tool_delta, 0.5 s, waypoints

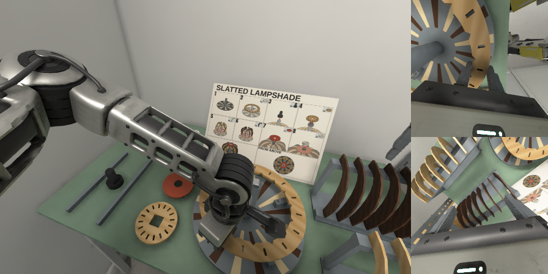R 412 233 196, 0 100 1, -67 0 75, 110. L 40 417 162, 0 100 0, -66 0 -75, 34. Base. Head 2 38. Camera 504, 0 62 78, 100 0 0

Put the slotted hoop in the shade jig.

R500500500 L499500518500500500466
